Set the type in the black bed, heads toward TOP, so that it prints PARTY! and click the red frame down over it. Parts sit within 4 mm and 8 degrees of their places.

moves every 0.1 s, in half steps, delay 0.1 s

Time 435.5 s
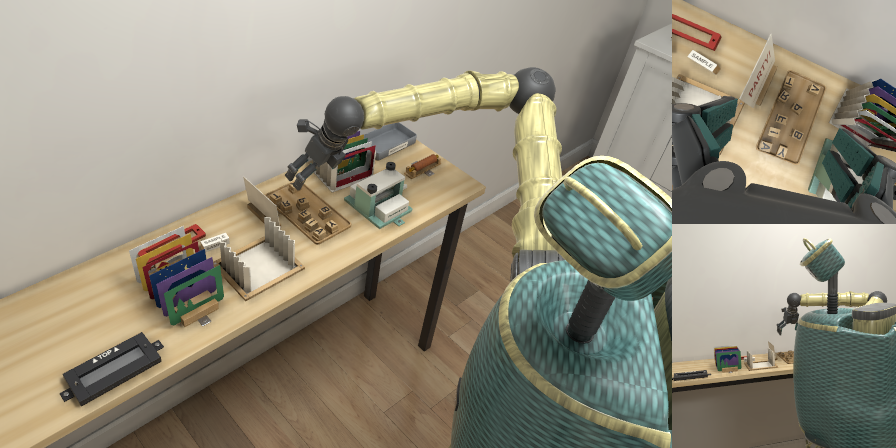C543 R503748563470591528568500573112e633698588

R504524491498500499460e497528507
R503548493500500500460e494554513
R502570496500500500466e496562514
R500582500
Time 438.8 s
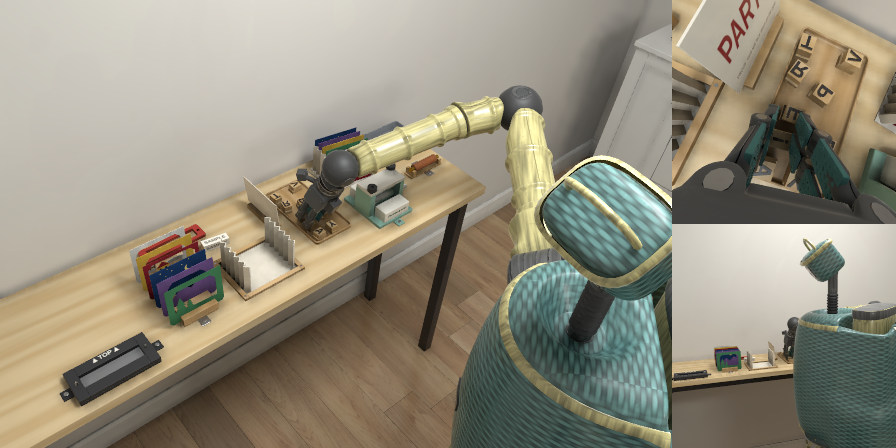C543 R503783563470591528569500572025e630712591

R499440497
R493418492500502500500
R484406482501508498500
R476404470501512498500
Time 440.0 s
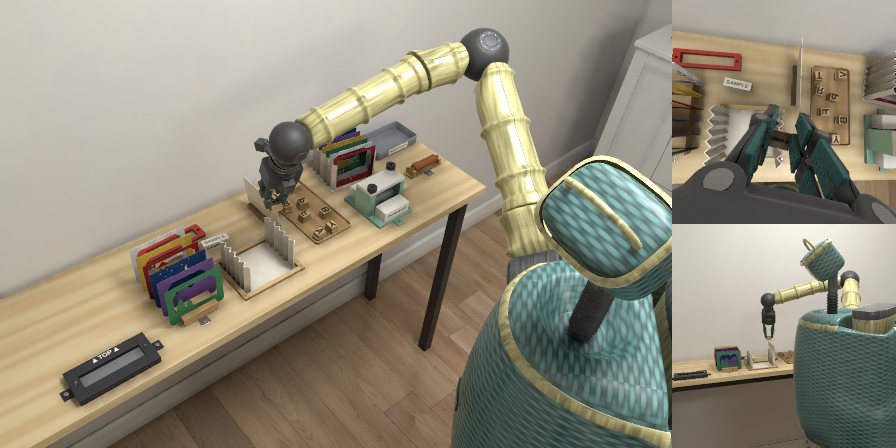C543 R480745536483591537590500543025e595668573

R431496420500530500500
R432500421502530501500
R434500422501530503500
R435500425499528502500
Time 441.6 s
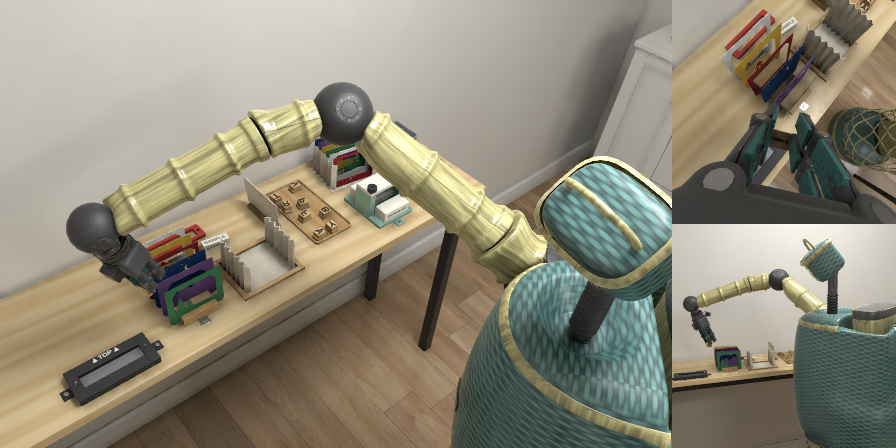C543 R421745467519591536589500454025e517663500

R434512422502528501500
R434520422502528501500
R436534427501528503500
R442550434501526503500
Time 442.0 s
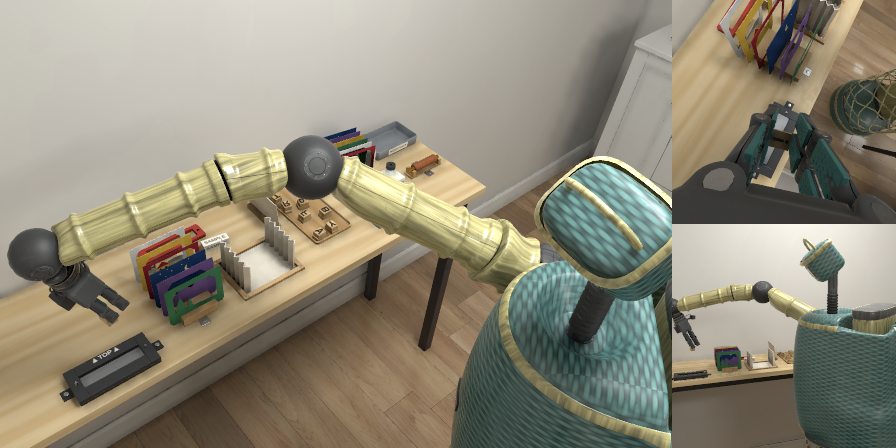C543 R406748450527591531576499435025e503678477

R453568444500522500500
R463582455500516500500
R476586471502510501500
R486576487
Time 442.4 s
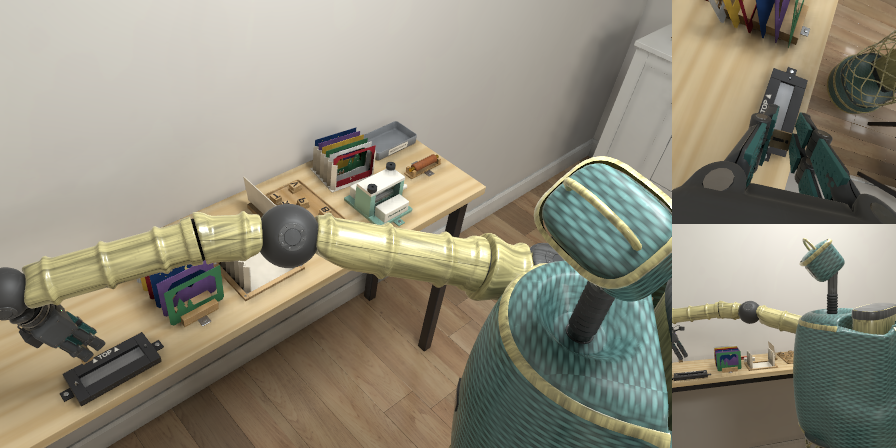C543 R397763438532591526565499424025e495702458

R493554497501502503500
R497532501
R501516498
R500504500
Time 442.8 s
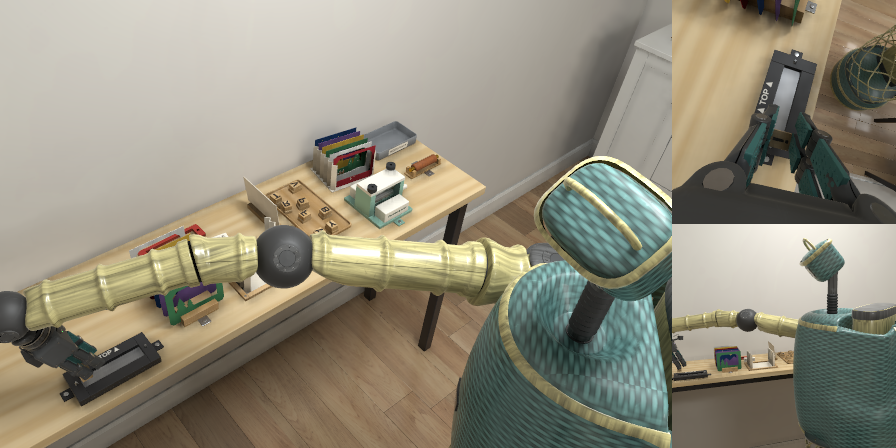C543 R395774437531591527564500423025e493711454

hold
hold
hold
hold
R502500501
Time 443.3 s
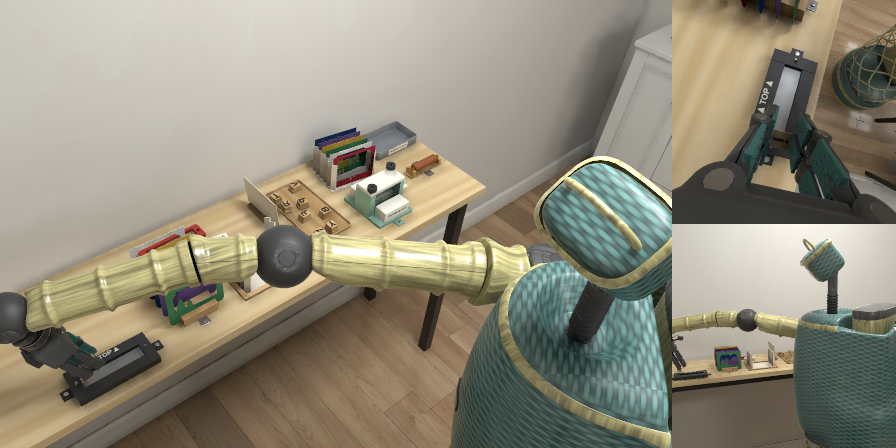C543 R395774437531591527564500423025e493711454

hold
hold
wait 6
R501500503
R499502506498500499500
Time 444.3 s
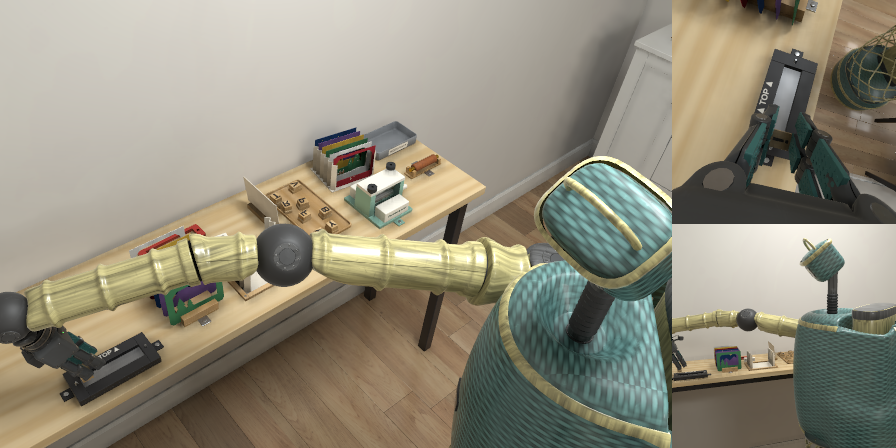C543 R395774438531591527564500423025e493711454

R497504507498502499500
R497506507
R498508504
R501510503
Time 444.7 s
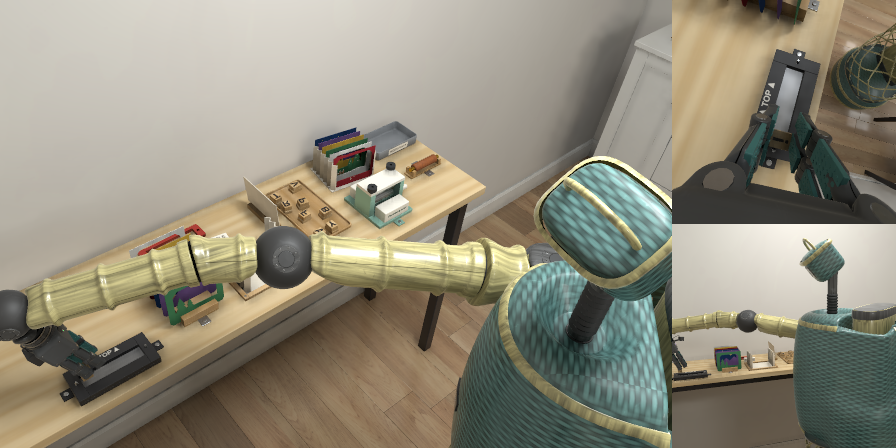C543 R395775439532591526564499423025e493713455

R500512500
R500510500
R500510500
R500510500
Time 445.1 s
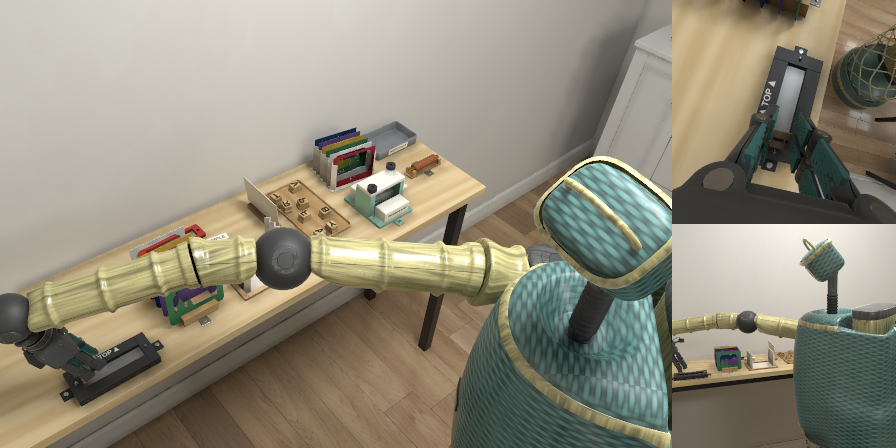C543 R395778439532591526564500423025e492714455

R500510500
R501508498
R500506500
R500506500
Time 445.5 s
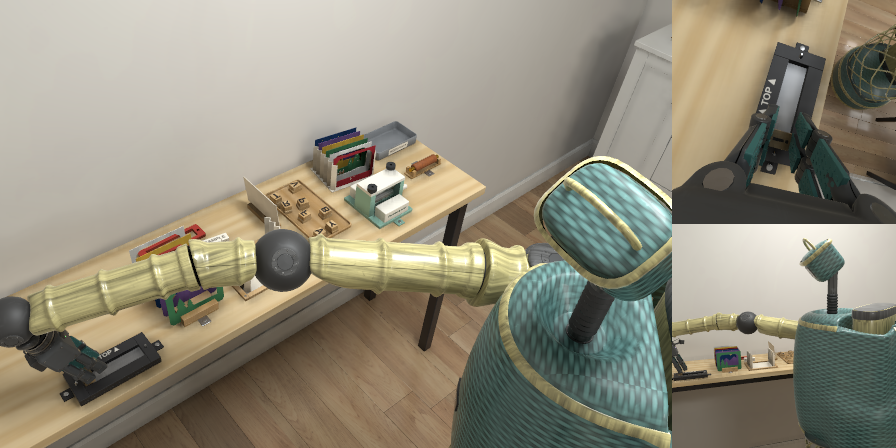C543 R395780439532591526564500423025e492715455

R500508500
R501508498
R499506497
R499508497
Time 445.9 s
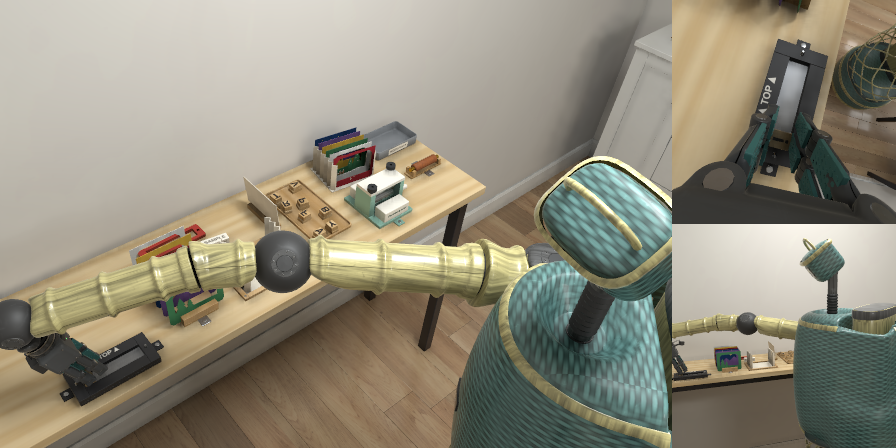C543 R395782439532591526564500423025e492716455

R501508498
hold
hold
R501502498500500500512
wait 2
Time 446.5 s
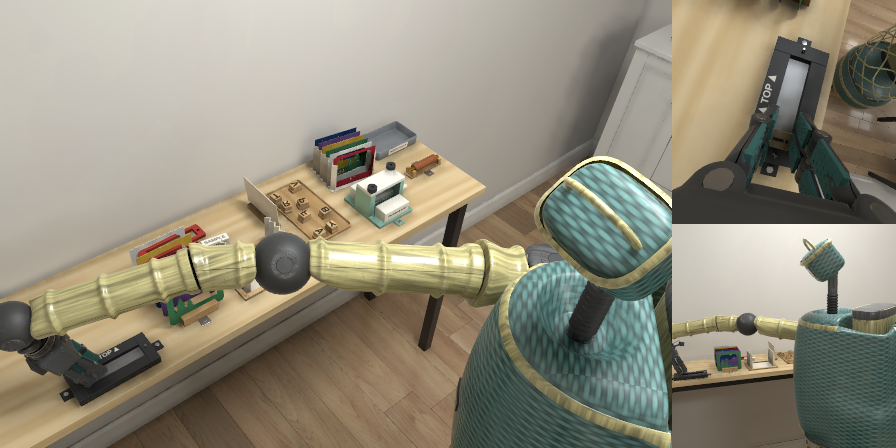C543 R395782439531591526564500423025e492717455

hold
hold
hold
R502500501
hold
